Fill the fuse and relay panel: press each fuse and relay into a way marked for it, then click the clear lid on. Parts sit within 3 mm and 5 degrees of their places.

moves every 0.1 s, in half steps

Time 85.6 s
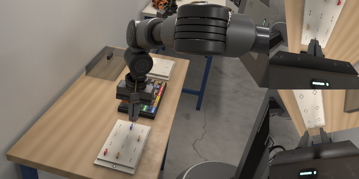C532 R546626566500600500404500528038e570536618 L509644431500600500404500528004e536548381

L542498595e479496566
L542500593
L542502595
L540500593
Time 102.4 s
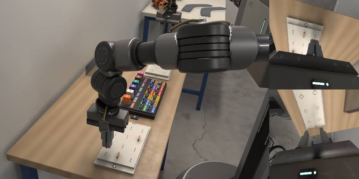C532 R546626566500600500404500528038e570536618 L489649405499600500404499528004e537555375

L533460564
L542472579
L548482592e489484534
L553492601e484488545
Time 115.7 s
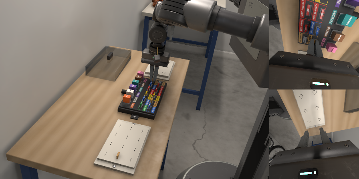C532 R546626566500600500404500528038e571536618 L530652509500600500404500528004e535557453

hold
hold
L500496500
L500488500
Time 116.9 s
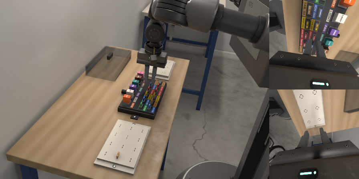C532 R546626566500600500404500528038e570536618 L524644488499600501404499528016e530550432

L466502392e490488402
L466500392e496488402
L468500391
L466498392
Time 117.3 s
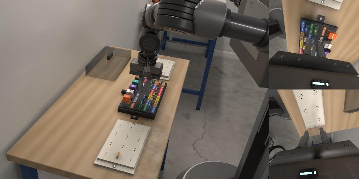C532 R546626566500600500404500528038e570536618 L517644465499600501404499528016e529548411

L466500394
L466500392
L466500392e518492417
L466500392
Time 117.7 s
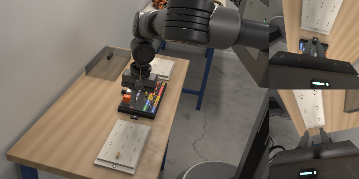C532 R546626566500600500404500528038e570536618 L511644446500600501404499528016e532547392

L466500394
L468500393
L466502392
L466510394e524502444
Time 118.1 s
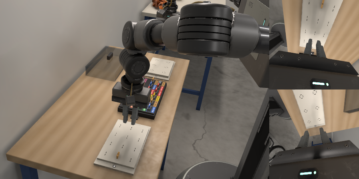C532 R546626566500600500404500528038e570536618 L504644421500600501404500528016e537547377

L467520396
L471526411
L478526430
L485524452
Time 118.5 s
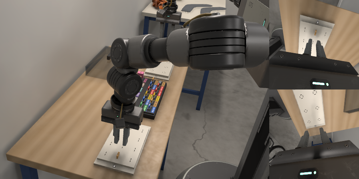C532 R546626566500600500404500528038e571536618 L498649403500600501404500528016e541550369

L489520469
L496512484e503518490
L499504494e499518496
Le500510498
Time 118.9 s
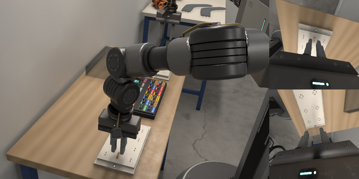C532 R546626566500600500404500528038e570536618 L497651398500600500404500528016e542554367

L500500500
hold
hold
L500514500
L500528500
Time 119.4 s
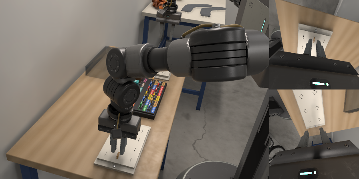C532 R546626566500600500404500528038e570536618 L497652398499600500404499528016e542554367

L500528500
L500516500
hold
hold
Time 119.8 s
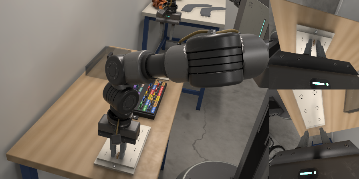C532 R546626566500600500404500528038e570536618 L497656398500600500404500528016e541557367

L502500502500500500484
hold
L500500500
hold
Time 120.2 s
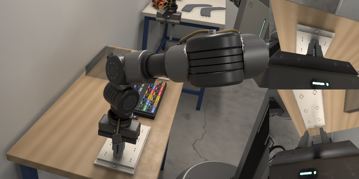C532 R546626566500600500404500528038e570536618 L497656398500600500404500528004e541557367

L500498500
L500486500
L500472502
L507462517
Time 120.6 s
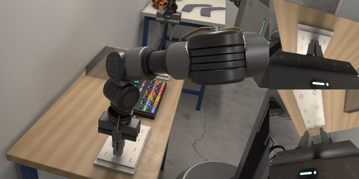C532 R546626566500600500404500528038e570536618 L497653399499600500404499528004e542555367

L515456536
L524460557
L529464575
L535478590
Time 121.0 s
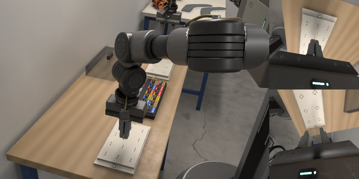C532 R546626566500600500404500528038e570536618 L502645411499600500404499528004e541551369

L539486599500500498500e475488554
L541496603e473492563
L541498605
L541500605
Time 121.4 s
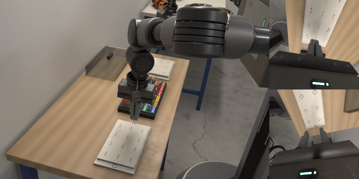C532 R546626566500600500404500528038e570536618 L510644433500600500404500528004e535549381

L542500607
L541500603
L541500603e482498585
L541500605
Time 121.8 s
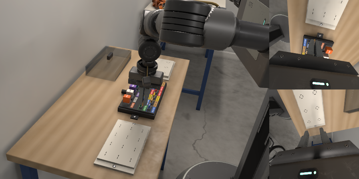C532 R546626566500600500404500528038e570536618 L518644454500600500404500528004e530550398

L541500605
L541500605
L541500603
L541500605e504500600
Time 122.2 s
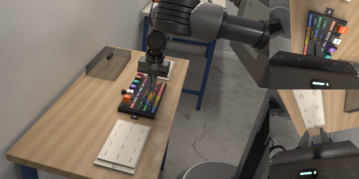C532 R546626566500600500404500528038e571536618 L526644476500600500404500528004e528551417

L541500605e513484607
L541504603e519488606
L541508601e523502602
L535512588e523512588
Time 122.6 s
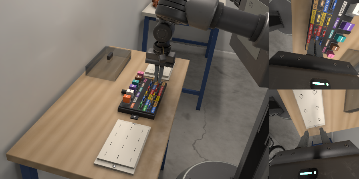C532 R546626567500600500404500528038e570536618 L534645497500600500404500528004e532550439

L526514569
L519516546
L513514531
L506510515
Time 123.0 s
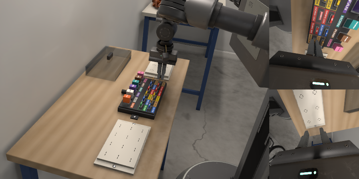C532 R546626566500600500404500528038e570536618 L537648506500600500404500528004e535553450

hold
hold
hold
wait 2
L500504500
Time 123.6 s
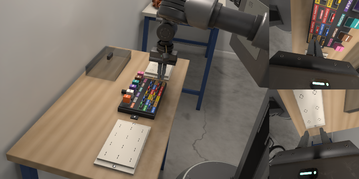C532 R546626566500600500404500528038e570536618 L538648506500600500404500528004e535554451

L500510500
L500514500
L500514500
L500514500
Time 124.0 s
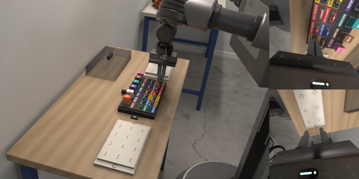C532 R546626566500600500404500528038e570536618 L537650507500600500404500528004e535555451

L500518500
L500522500
L500526500
L500530500
